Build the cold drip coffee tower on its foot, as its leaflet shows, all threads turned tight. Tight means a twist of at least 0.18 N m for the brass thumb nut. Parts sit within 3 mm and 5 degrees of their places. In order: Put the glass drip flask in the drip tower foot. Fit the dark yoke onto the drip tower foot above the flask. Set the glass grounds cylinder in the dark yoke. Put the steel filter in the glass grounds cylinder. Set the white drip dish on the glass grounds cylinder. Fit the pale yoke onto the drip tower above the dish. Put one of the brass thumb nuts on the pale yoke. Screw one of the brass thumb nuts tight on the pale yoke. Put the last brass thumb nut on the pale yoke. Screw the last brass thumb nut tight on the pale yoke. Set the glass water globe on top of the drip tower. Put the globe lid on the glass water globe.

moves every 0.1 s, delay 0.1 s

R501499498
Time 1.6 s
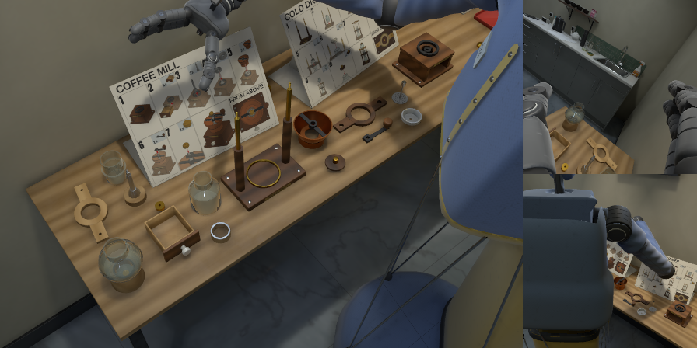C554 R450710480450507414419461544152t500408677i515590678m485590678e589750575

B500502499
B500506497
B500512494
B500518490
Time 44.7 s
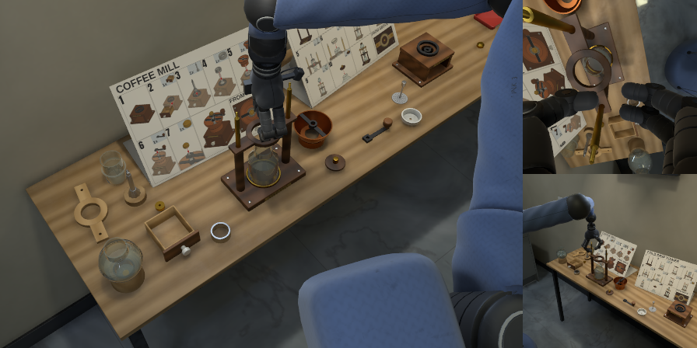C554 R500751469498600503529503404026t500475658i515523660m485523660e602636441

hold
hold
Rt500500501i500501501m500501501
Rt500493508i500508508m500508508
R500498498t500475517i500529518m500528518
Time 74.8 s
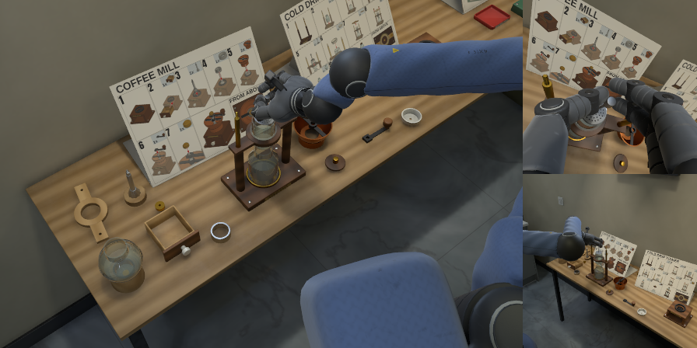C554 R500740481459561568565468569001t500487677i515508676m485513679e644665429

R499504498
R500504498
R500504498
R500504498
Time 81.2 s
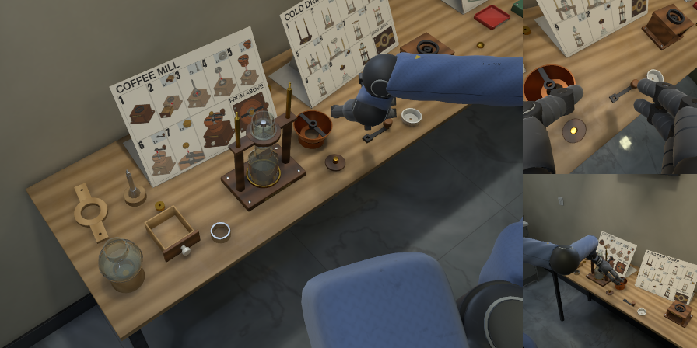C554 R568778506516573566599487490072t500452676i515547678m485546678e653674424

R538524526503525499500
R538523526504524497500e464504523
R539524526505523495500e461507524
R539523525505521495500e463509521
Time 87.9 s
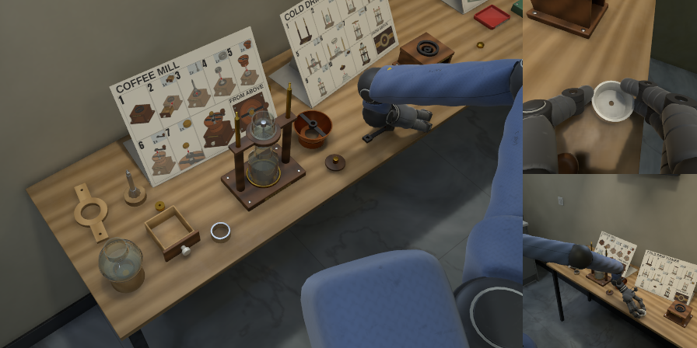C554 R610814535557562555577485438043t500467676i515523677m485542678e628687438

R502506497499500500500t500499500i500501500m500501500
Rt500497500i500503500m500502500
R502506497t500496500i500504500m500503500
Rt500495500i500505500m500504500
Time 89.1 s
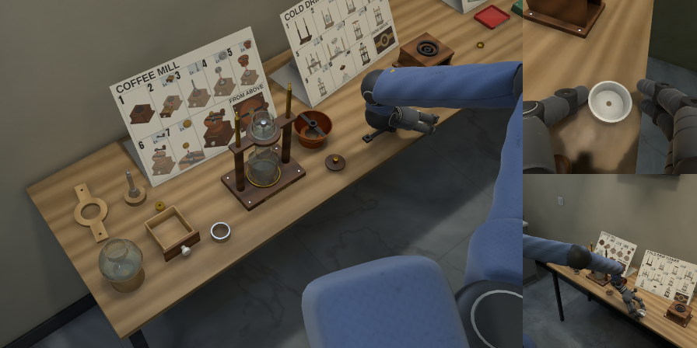C554 R612815534556561555576487437067t500460674i515546678m485553678e629687437

Rt500475502m500494500
Rt500476502m500495500
Rt500476501m500496500
R498507500
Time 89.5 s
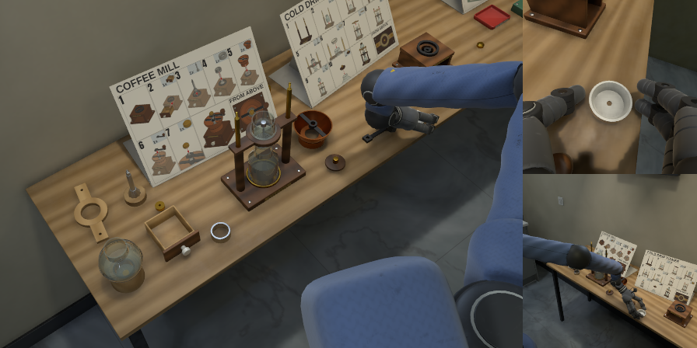C554 R611814534556561555577487437070t500454676i515546678m485547678e630687437

R498508501t500477500
hold
hold
Rt500491502i500496500m500494500
Rt500507501i500488500m500488500
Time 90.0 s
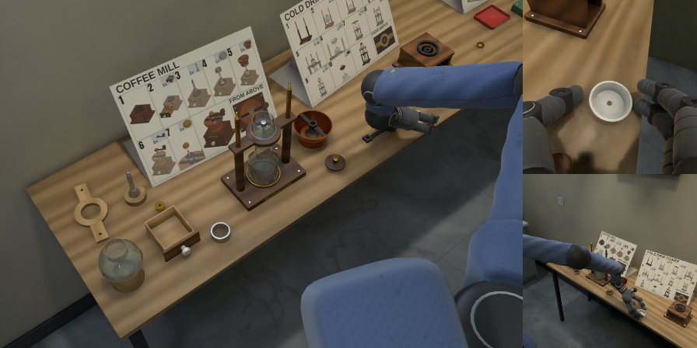C554 R611814534556561556576487437072t500452676i515546678m485547678e630687437

Rt500509501
Rt500511500i500488500
Rt500510500i500495500m500488499
Rt500505500i500496500m500487499
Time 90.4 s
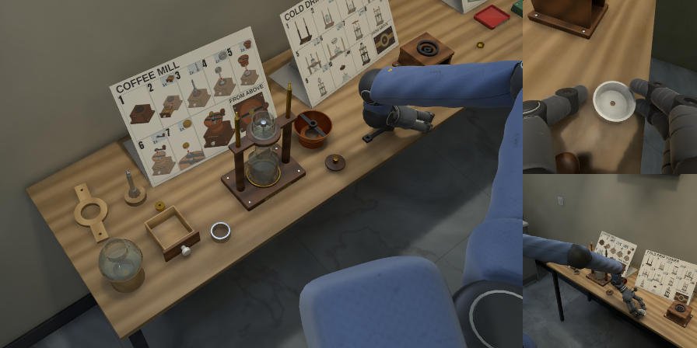C554 R610814535556561556577487437058t500459677i515535678m485546679e628687438

Rt500505500
Rt500506500
Rt500506500m500487499
hold
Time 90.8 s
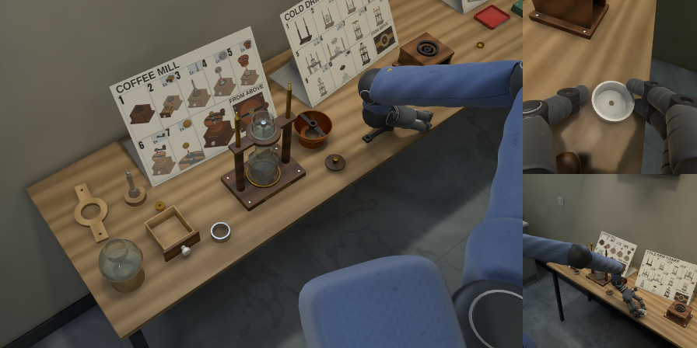C554 R610814535556561556577486437055t500460677i515531678m485543679e628687438

Rm500487499
hold
Rt500502499m500492499
Rt500505499i500497500m500496499
R503509497t500508498i500495499m500494498
Rt500511498i500494498m500493498
Ri500496499m500492499
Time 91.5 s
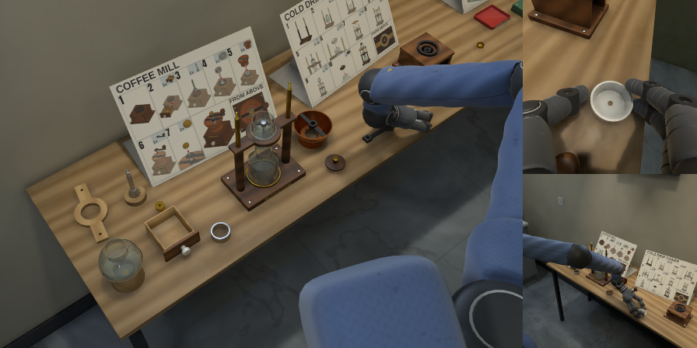C554 R610814535556561555577486437053t500460676i515529678m485543678e628687438

R503508496
Ri500498500m500492500
hold
hold
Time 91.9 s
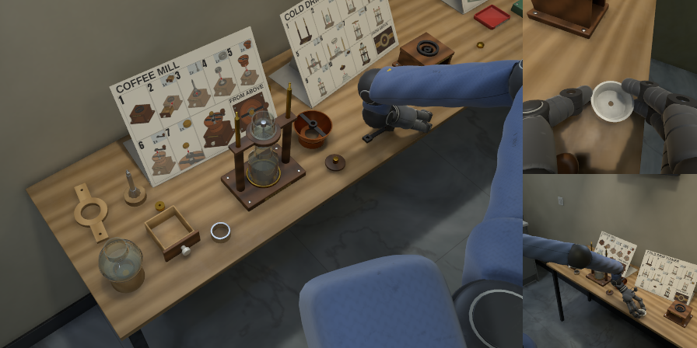C554 R610815535557561555577485438045t500465675i515524677m485542678e628687438

R500498499500500500500
hold
Rt500506499i500499500m500491499
hold
R499496498
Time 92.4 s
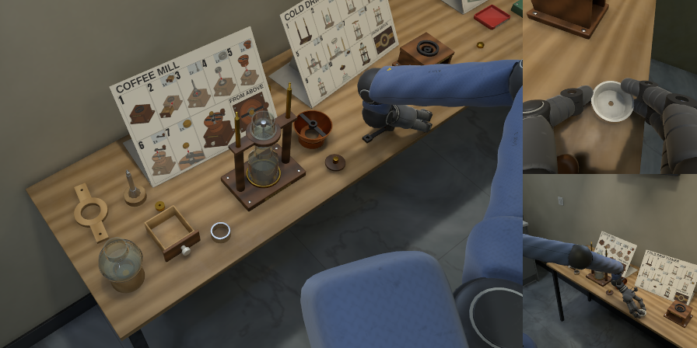C554 R610815535557561555577485438044t500466676i515524677m485542678e628687438

Ri500499500
hold
hold
hold
R501501498t500503500m500495500
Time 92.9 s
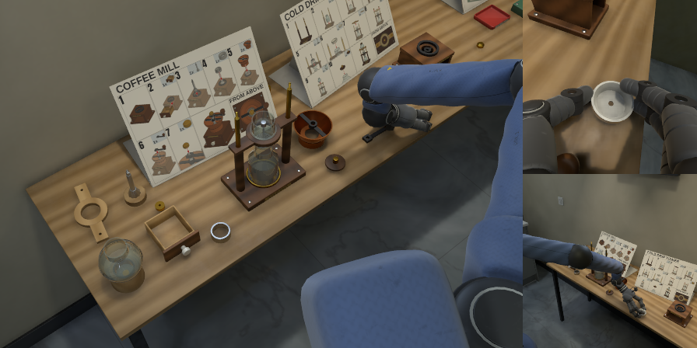C554 R610814535557561555577485438043t500466676i515522677m485542678e628687438

R502507496499500500500t500500499m500499500
R503508496t500499500i500502500m500501500
R502508496t500497500i500504500m500503500
Rt500496500i500505500m500505500
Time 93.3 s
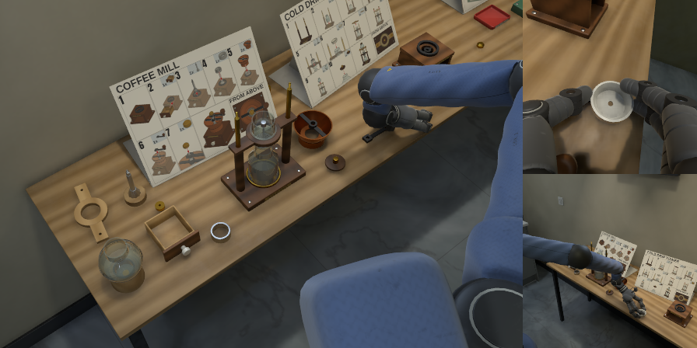C554 R610815535557561555577485438045t500465675i515523677m485542678e628687438

Rt500491501i500513501m500510501
Rt500485501i500520501m500515501
Rt500482502m500518501
Rt500480502m500515500
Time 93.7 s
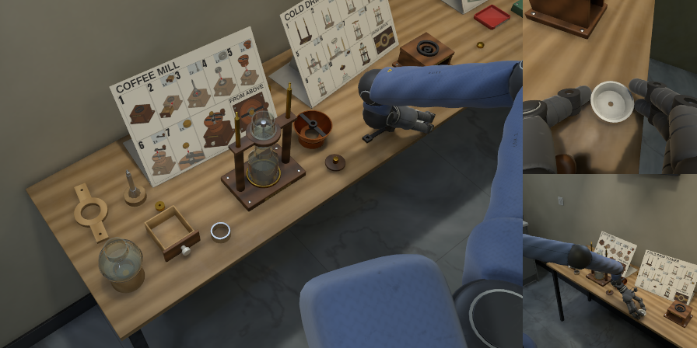C554 R611815535557561555576486437059t500463674i515539678m485551678e628688438

Rt500479503i500505501m500506500
Rt500478502m500495500
Rt500477502m500490500
Rt500475502m500489500
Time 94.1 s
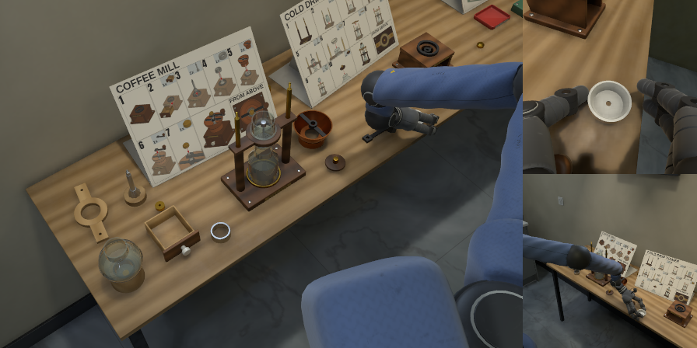C554 R611815534556561556576487437069t500460675i515546678m485557678e630688437

R498507500t500474502m500492500
Rt500473502m500493500
Rt500472502m500492500
R497508501t500470502m500491500
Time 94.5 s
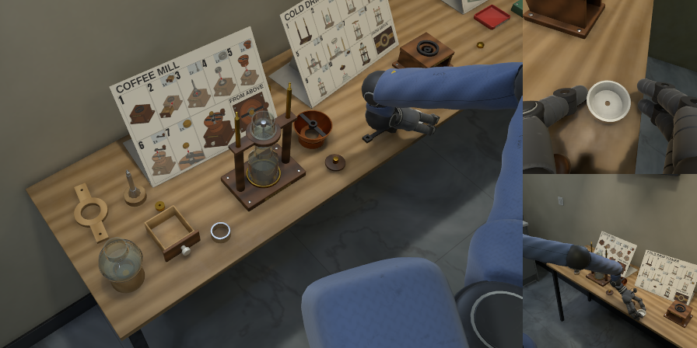C554 R612815534556561556577488437068t500458675i515547679m485552678e630688437

R497509501t500470501
Rt500469501m500490500
R496510502t500469500m500489499
Rm500489499
Rm500488499
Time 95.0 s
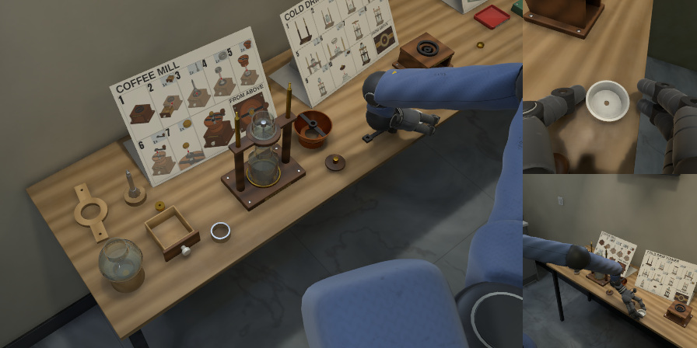C554 R612815534556561556577488437072t500454676i515547679m485551679e630688437

Rt500482501m500495499
Rt500497501i500497499m500496499
Rt500504500i500494499m500494499
R497510501t500504500i500493499m500491499
hold
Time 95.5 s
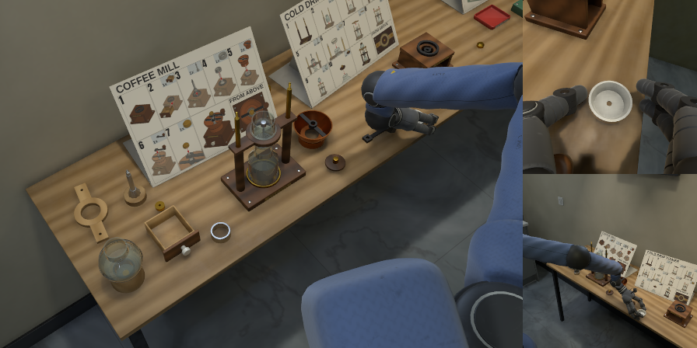C554 R611815535556561556577488437068t500459675i515544678m485556678e629688437

Ri500498500m500487500
Rt500499501
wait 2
R500502497
R500493496
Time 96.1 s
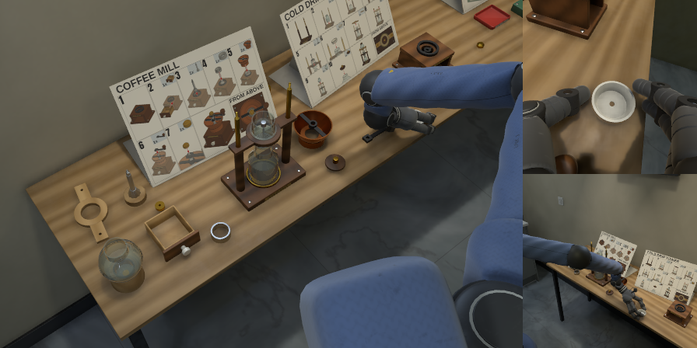C554 R611815535556561556576488437065t500461675i515540678m485558678e629688437

R496482494496497498500
R491469491498496499500t500505500i500495500m500489500
R481459483499493499500t500506500i500494500m500492500
R473457477500490499500t500501501i500498500m500498500
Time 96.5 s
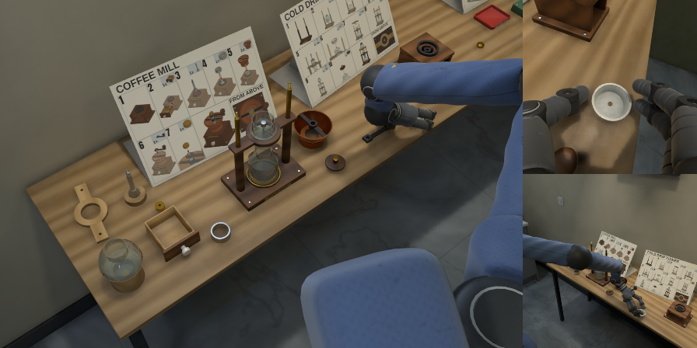C554 R609810534555562556578485440057t500462675i515539678m485544678e633685436

R479472483500492500500t500503501i500496500m500492500
R492490493t500503501i500496500m500495500
hold
R500499500500500500500i500497500m500495500
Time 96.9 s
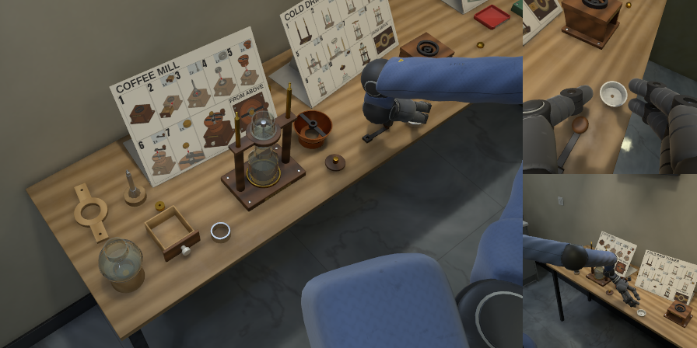C554 R601798527549562561584485448046t500466676i515534678m485536678e640680432

Rt500496500i500502500m500499500
R502499498500502500500t500488500i500512501m500508500
R504504499500505500500t500485500i500515501m500513500
R508512502500507500500i500512500
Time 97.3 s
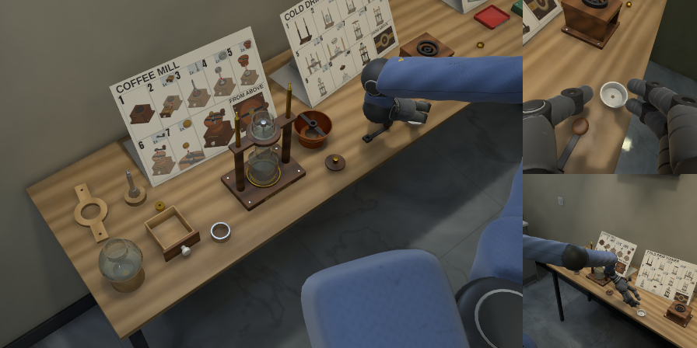C554 R602799528550563560583485447055t500460677i515538678m485538678e639681433

R511518506500508499500
R513521507500507499500
R513521508500505500500
R512518507500503500500
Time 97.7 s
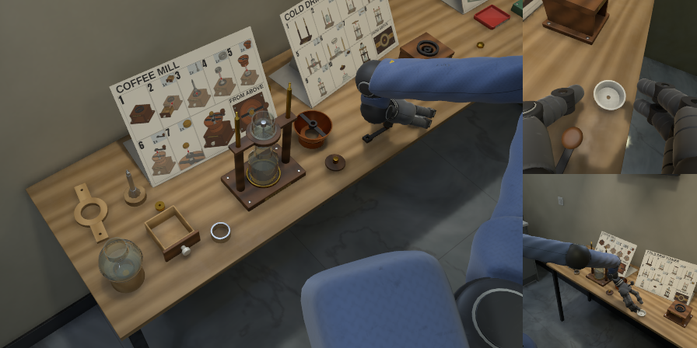C554 R606806530555562555578485439071t500453677i515546678m485546678e633684436

R510515506500502500500
R506511504
R504509503
R503504501
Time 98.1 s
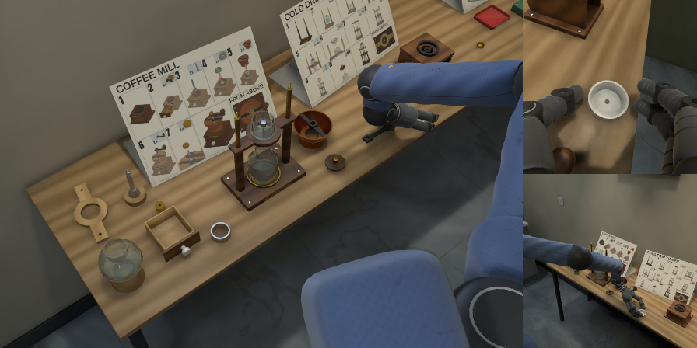C554 R611813533558562553576484436071t500452677i515547678m485546678e630687437

hold
hold
R501500499
Rt500501500i500498500m500498500
